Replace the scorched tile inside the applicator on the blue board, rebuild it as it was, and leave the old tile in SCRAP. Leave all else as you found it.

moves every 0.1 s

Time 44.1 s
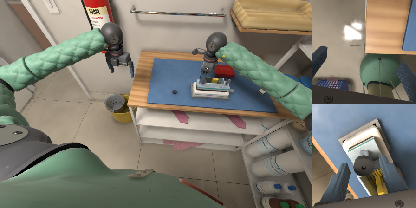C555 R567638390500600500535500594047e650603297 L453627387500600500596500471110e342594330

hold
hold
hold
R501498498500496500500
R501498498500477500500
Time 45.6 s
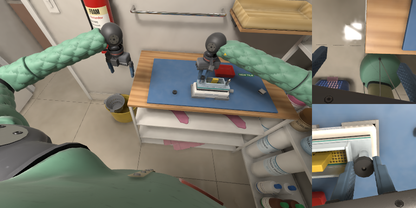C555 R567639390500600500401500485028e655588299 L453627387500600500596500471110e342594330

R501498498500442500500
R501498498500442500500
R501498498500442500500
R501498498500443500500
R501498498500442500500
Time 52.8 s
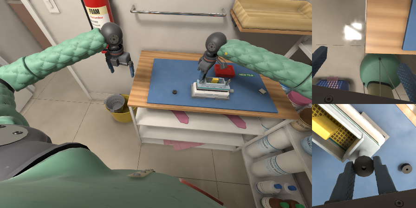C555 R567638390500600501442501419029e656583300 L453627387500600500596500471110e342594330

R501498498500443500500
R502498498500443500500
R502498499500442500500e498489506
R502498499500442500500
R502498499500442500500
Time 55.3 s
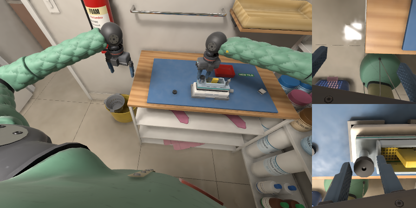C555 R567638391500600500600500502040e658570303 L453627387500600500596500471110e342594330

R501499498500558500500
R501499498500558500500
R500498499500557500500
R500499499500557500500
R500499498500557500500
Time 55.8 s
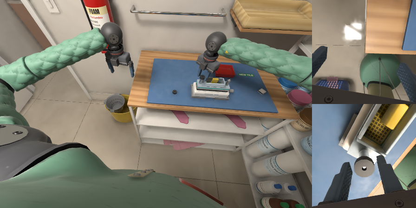C555 R567638390500600500554500416040e657575302 L453627387500600500596500471110e342594330

R501499498501557500500
R501499499501558500500
R501499499500557500500e495510502
R501498499500558500500
R500498499500557500500
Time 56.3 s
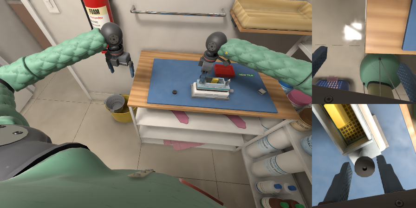C555 R567638391500600500457500410040e657580301 L453627387500600500596500471110e342594330

R500499498500556500500
R500499498500558500500
R501498499500557500500
R501499499500557500500
R501499499501559500500
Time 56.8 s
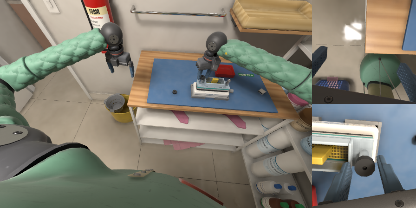C555 R567638391500600500402500480040e656586300 L453627387500600500596500471110e342594330

R500499498500559499500
R500499498500560500500
R500498499500561500500
R501500498500561500500e493514501
R500498499500560500500
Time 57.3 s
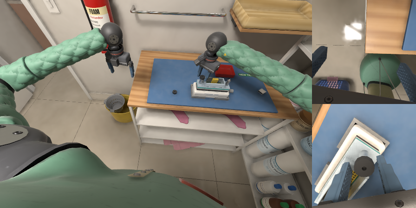C555 R567638390500600500442500581040e654593298 L453627387500600500596500471110e342594330

R501499499500558500500
R501499499500549500500
R501499499500537500500
R500498499500524499500
R500498499500513499481
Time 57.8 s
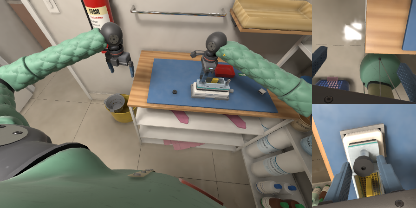C555 R567638391501600500506500600040e652599298 L453627387500600500596500471110e342594331

R500499498500506500500
hold
hold
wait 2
R501499499500492500500
R501499499500471500490
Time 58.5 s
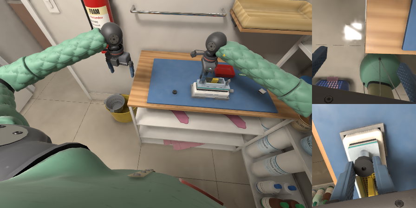C555 R567638390500600500506500600028e652599298 L453627387500600500596500471110e342594331

R501499499500452500500
R501499499500443500500
R501499499500441500500
R501499499500440500500
R501499499500442500500
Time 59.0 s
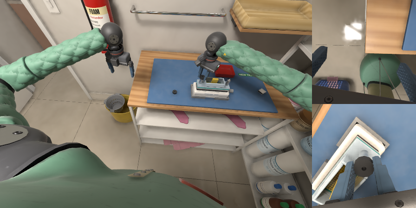C555 R567638391500600500422500562028e654592299 L453627387500600500596500471110e342594331

R501498498500442500500
R501498498500441500500
R501498498500441500500
R501498498500442500500
R501498498500443500500
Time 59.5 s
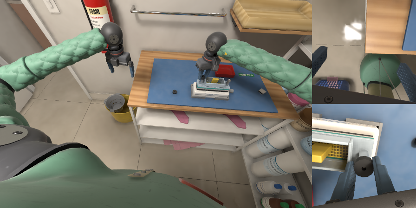C555 R567638390500600500406500465027e656585300 L453627387500600500596500471110e342594330

R501498498500442500500
R501498498500442500500
R501498499500443500500
R501498499500443500500e498487507
R501498499500442500500
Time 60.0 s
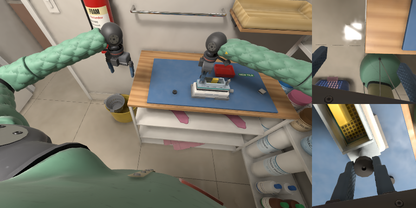C555 R567638391500600501480501402027e657579301 L453627387500600500596500471110e342594331

R501498499499441500500
R501498499499442500500
R501498499500442500500
R501498499500442499500
R501498499500442499500
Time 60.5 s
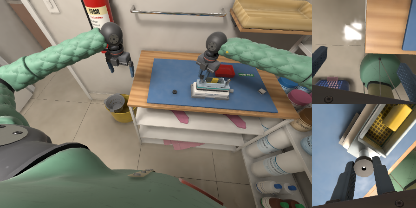C555 R567638390500600500574500432027e658574302 L453626387500600500596500471110e342594331

R501498499500442499500
R501498499500442500500
R501498499500443500500
R501498499500443499500
R501498499500447499500
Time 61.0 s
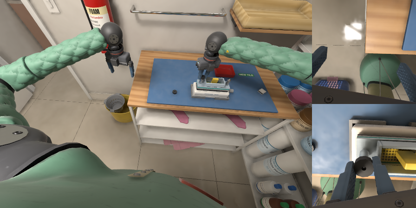C555 R567638390500600500596500527027e658570303 L453627387500600500596500471110e342594331

R501498499500467499500
hold
hold
R501498499500500500513
hold
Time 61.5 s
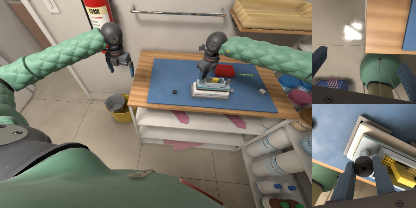C555 R567638390500600500584500554027e658569303 L453626387500600500596500471110e342594330

hold
hold
hold
R500499499501514500500
R500499499501536500500e496505503
R501499498500552500500
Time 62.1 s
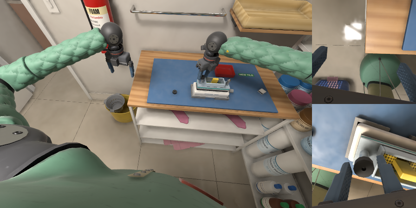C555 R567638390500600500594500534040e658569303 L453627387500600500596500471110e342594330

R501499498500557500500
R501500498500558500500
R500499499500558500500
R500498499500557500500
R500499498500558500500
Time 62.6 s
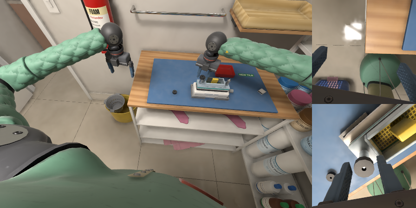C555 R567638391500600500579500439040e657574302 L453627387500600500596500471110e342594330

R501499498500558500500
R501498499500558500500e496509502
R501498499500557500500
R500499499500558500500
R500499499501557500500
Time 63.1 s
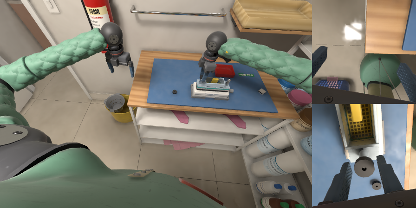C555 R567638391500600500489500401040e657578301 L453627387500600500596500471110e342594330

R500499498501558500500
R501498498500558500500
R501499498500557500500
R501498499500557500500
R500499499500558500500
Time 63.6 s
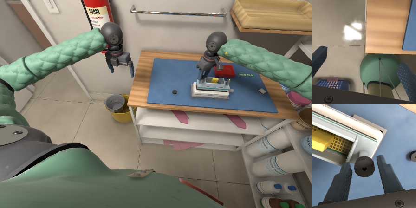C555 R567638390500600500410500457040e656584300 L453627387500600500596500471110e342594330

R500499499500559500500
R500499499500559500500
R500499498500560500500e493512502
R501499499500559499500
R501499499500559499500
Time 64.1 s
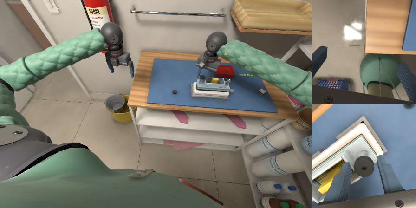C555 R567638390500600500417500556040e654591299 L453627387500600500596500471110e342594330

R500499498500559500500
R500498499501554500500
R501499498500544500500
R501499499500530500500
R501499499500519500481
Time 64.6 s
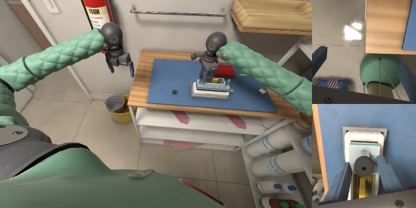C555 R567638390500600500486500599040e652597298 L453627387500600500596500471110e342594330

R501498499500510500500
hold
hold
hold
R500499499500486500500
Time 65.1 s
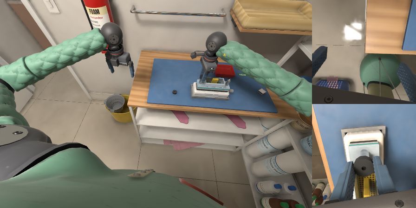C555 R567638390500600500495500600029e652598298 L453627387500600500596500471110e342594330

R500499499500463500500
R500499499500447500490
R501499499500441500500
R501499498500441500500
R501499498500441500500
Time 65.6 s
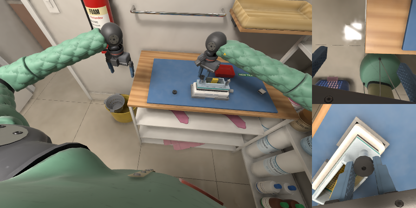C555 R567638391500600500429500570029e654592299 L453627387500600500596500471110e342594331

R501499498500441500500
R501499498500442500500
R501499498500442500500
R501499498500440500500
R501499498500440500500
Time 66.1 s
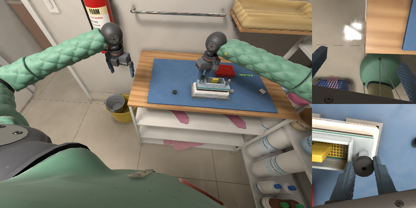C555 R567638391501600500407501464029e656585300 L453627387500600500596500471110e342594331

R501499498500440500500
R501499498500441500500
R501499498499442500500
R501499498499441500500e499487506
R501499499499442500500
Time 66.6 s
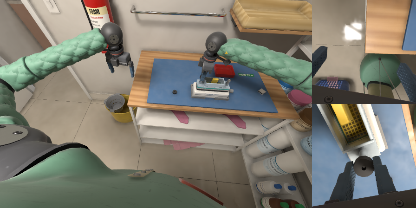C555 R567638391500600501484501401029e657578301 L453627387500600500596500471110e342594331

R502499499499441500500
R502499499500441500500
R502499499500441500500
R502499499500442500500
R501499499500442500500
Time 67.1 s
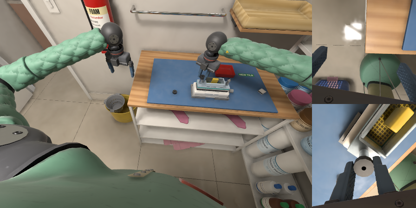C555 R567638390500600500577500437029e658573302 L453627387500600500596500471110e342594331

R501499499500441499500
R501499499500441499500
R501499499500441500500
R501499499500440500500
R501499499500452499500
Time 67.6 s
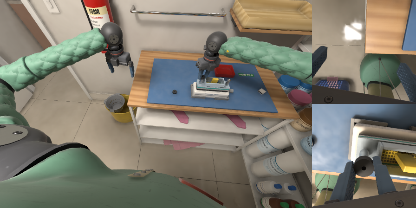C555 R567638390500600500593500536029e658569303 L453627387500600500596500471110e342594331

R501499499500474499500
hold
R501499499501499500500
hold
hold
R501499499500500500512
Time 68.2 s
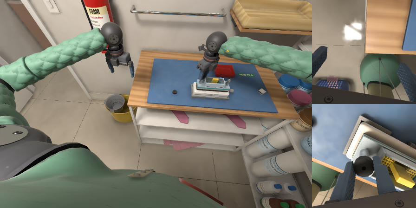C555 R567638390500600500583500556029e658568303 L453627387500600500596500471110e342594331

hold
hold
R500498499
R500498499501510500500
R500498499501532500500e496502504
